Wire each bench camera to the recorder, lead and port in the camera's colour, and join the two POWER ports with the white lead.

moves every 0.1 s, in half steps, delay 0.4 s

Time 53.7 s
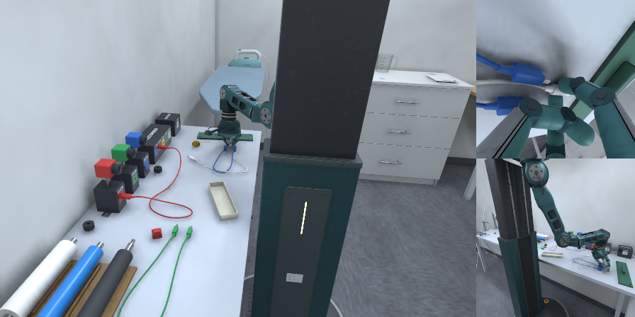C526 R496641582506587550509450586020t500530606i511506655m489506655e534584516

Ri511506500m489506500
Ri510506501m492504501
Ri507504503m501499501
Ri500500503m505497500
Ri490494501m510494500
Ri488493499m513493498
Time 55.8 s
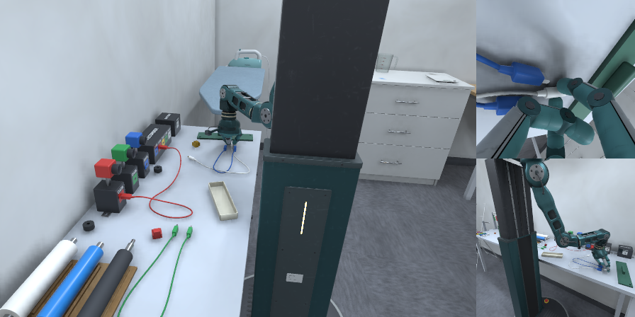C526 R496639582506587549509450586022t500530607i508505655m484509655e534584516

R486494474
Rm497502499
hold
hold
Rt500496510i503502498m496502500
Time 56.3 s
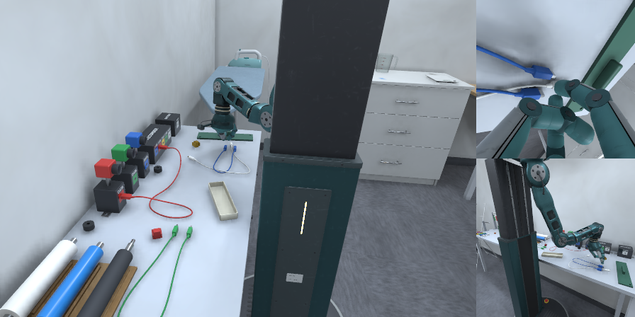C526 R490632570508586550515449585019t500530607i506504654m486508653e534585510

Rt500483527i508505499
Rt500475534
Rt500475528i507504500
Rt500483516
Rt500490509
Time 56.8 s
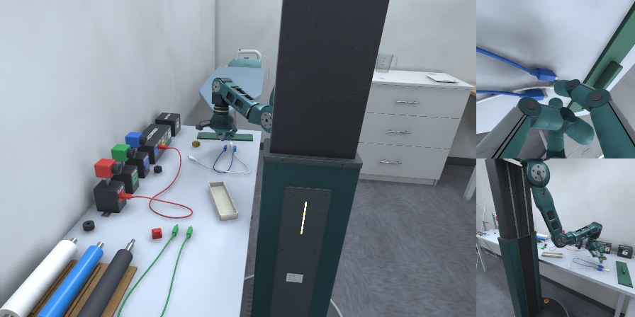C526 R490632570508586550516449585021t500529608i506504653m483510652e534585510

Rt500496504
Rt500501498
Rt500501498
Rt500496502
hold
